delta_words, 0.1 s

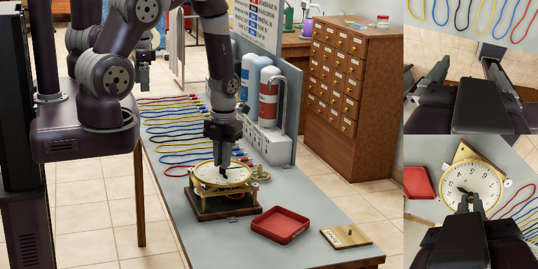R 60 582 1225, 0 100 0, -84 0 54, 15. L -197 476 1611, 0 100 -1, 29 -1 -96, 94. Base. Camera 711, 0 38 93, 100 -1 0

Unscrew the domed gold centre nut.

R right 1 ccw 23 close 15 L right 0 B500500500
